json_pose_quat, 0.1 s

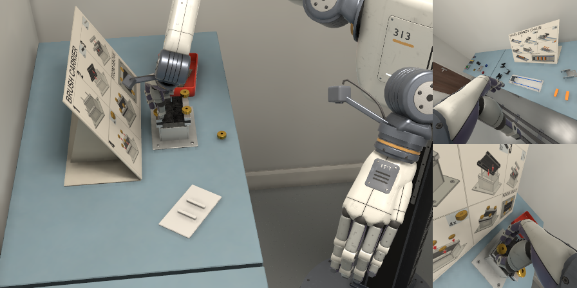R 210 -606 957, 0 0 -100, -59 -81 0, 31, tips 15 23 124, 24 69 125, 6 70 125, -10 40 64, -21 39 58. L 629 68 1285, 0 0 -100, -100 0 0, 96, tips 15 12 123, 21 -106 124, 4 -106 125, -13 -107 122, -28 -104 102. Camera 1237 217 1998, -63 -40 -66, -52 85 -1
{"right": {"position": [0.210, -0.606, 0.957], "rotation": [0.000, -0.951, 0.310, -0.001], "gripper": 0.031, "thumb": [0.015, 0.023, 0.124], "index": [0.024, 0.069, 0.125], "middle": [0.006, 0.070, 0.125], "ring": [-0.010, 0.040, 0.064], "little": [-0.021, 0.039, 0.058]}, "left": {"position": [0.629, 0.068, 1.285], "rotation": [0.000, -0.708, 0.707, 0.000], "gripper": 0.096, "thumb": [0.015, 0.012, 0.123], "index": [0.021, -0.106, 0.124], "middle": [0.004, -0.106, 0.125], "ring": [-0.013, -0.107, 0.122], "little": [-0.028, -0.104, 0.102]}}

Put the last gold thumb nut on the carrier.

{"right": {"position": [0.210, -0.606, 0.967], "thumb": [0.016, 0.023, 0.124], "index": [0.023, 0.070, 0.125], "ring": [-0.010, 0.040, 0.065], "little": [-0.021, 0.039, 0.059]}, "left": {"rotation": [0.000, -0.708, 0.706, 0.000]}}
